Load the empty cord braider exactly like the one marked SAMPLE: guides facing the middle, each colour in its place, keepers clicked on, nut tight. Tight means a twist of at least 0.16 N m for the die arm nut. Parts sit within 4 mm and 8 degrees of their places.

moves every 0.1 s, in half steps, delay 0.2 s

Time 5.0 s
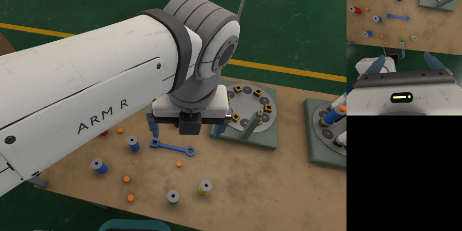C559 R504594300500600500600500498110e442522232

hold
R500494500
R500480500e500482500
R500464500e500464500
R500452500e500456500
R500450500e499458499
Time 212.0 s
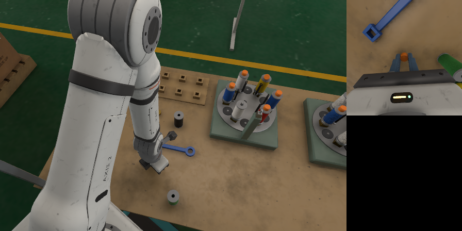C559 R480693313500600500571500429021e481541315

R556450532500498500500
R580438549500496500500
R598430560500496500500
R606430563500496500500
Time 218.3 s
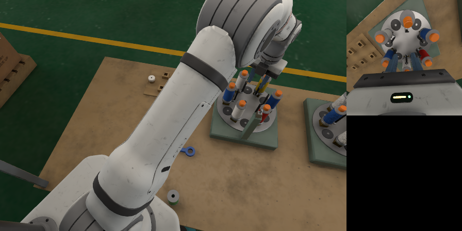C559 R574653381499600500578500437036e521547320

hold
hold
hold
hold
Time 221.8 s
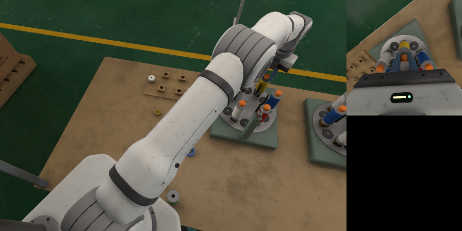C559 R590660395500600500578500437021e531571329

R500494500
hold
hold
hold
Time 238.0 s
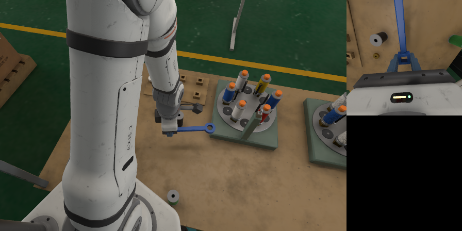C559 R496665339499600501510501400030e486521312

R603398506500448497500
R603400506497450497500
R604408508497450497500
R604420508499450499500
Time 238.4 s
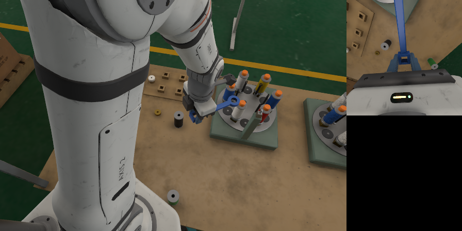C559 R518643340499600501546501411030e488512293

R603450506499450499500
R602480508500450497500
R602496508501450499500
R600502506500450500500
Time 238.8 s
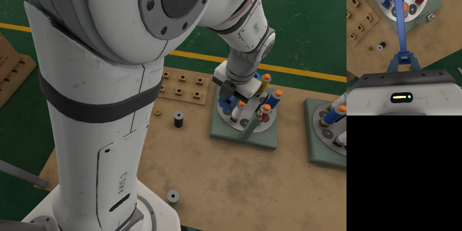C559 R540629342499600500576500434030e491511287

R595516506499452499500
R583532505500458497500
R561536504501470499500
R537528502501482499500
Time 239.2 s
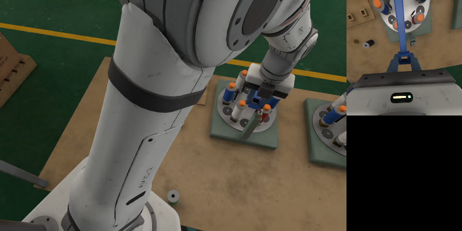C559 R561632343499600499594501466030e504517292

R517514501501490499500
hold
R500500500
hold
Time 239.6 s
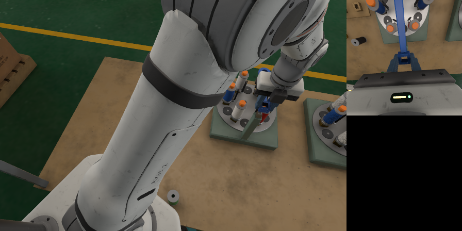C559 R568637344499600500597501478030e511522296

hold
R499502501
R497506500
R497516500
R500528500
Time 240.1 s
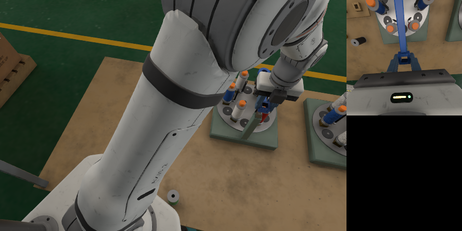C559 R568637344499600500597501478030e512522296

R500540500
R500544500
R499534499
R499522501
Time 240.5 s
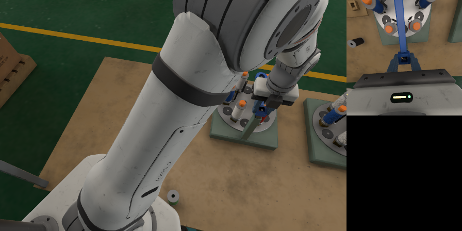C559 R568644344499600500597501478030e514524298

R499508501
hold
hold
R499502501500500500517
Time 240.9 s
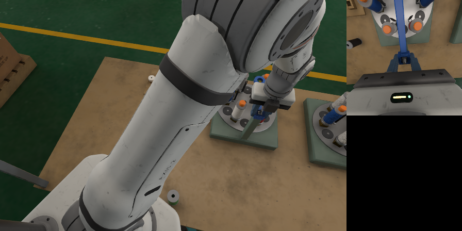C559 R568648344500600500598500478030e516526300

hold
hold
hold
hold
hold
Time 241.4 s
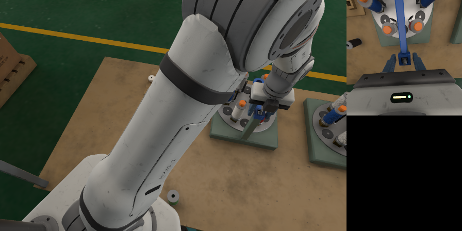C559 R568648344500600500598500478046e516526300

hold
hold
R499486499
R499468499
R500448500
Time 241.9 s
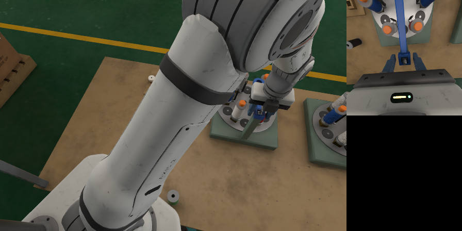C559 R568648344500600500598500478047e516526300

R499438501
R486444505
R468458510500498500500
R441492521500494500500
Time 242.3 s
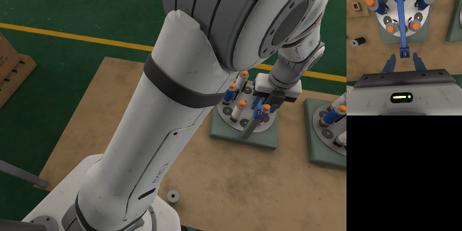C559 R567637344500600500597500478047e512522296

R416526530500492500500
R399550538500490500500
R390564540500488500496
R386568541500488500500
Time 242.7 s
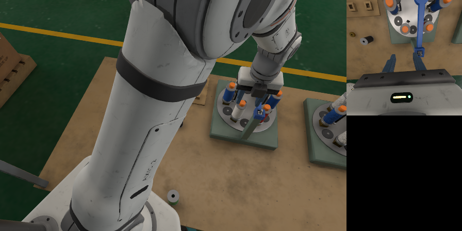C559 R553638349500600500598500482047e505519297

R386568541501488501500
R386568541501488501500
R388570540500488500500
R386570541500488500500
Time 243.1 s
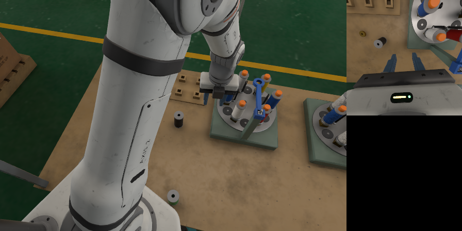C559 R529652358500600500600500491043e498521306

R386570541501488501500
R386568541501488501500
R388568540501490501500
R395568539501490501500
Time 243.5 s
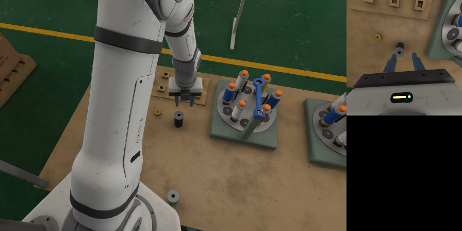C559 R504668366501600500600499500043e490527320

R405568535501490501500
R431566525501492501500
R458562516
R481548509
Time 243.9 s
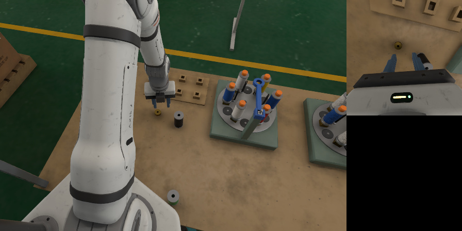C559 R483682374501600500600499507043e479538334

R496530504
R500512500
hold
R500500500
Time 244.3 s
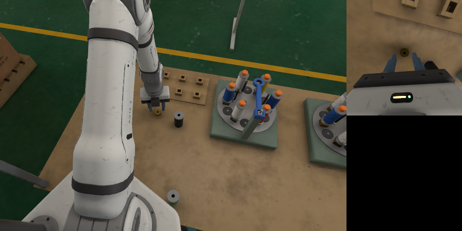C559 R479691375500600500600500508043e476546341

R500500500
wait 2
R500520500
R501540501
R501540501
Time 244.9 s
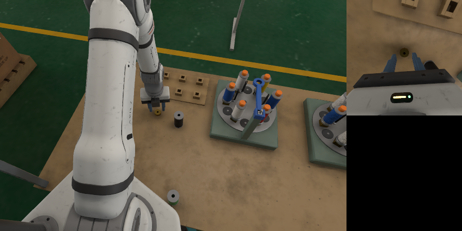C559 R479692375500600500600500508043e476546341

R500526500500498500500
R499512499
R500504500500500500500
hold
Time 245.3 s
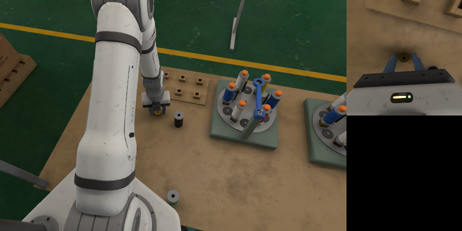C559 R479699375500600500600500509043e477552345

R500500500500500500460
R499500499500500500460
R500500500500500500460
R500498500500500500463
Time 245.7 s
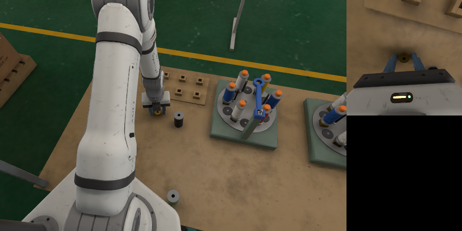C559 R479699375500600500600500509043e477553345

hold
hold
hold
hold
R500478500
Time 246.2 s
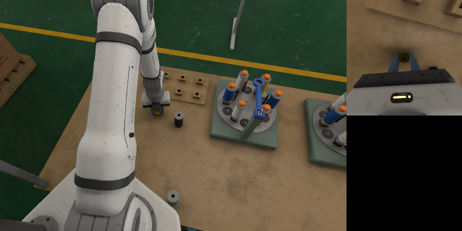C559 R479699375500600500600500509027e477552345

R501454499
R512426495500494500500
R527408489500484500500
R552398480500468500500
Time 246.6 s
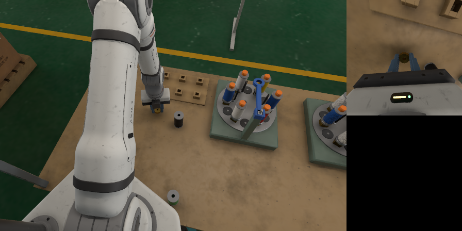C559 R479693375500600500600500509027e476549343

R575396472500456500500
R589398468499446499500
R597398464499440499500
R599398464499438499500
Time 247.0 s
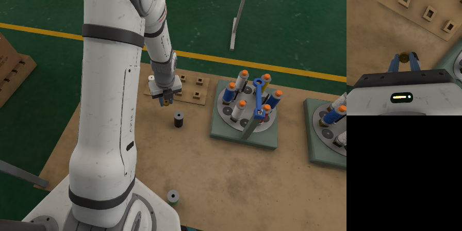C559 R490674372500600501595500530027e482533328

R602398464499440499500
R602398464499440499500
R601400465499438499500
R599408464499438499500
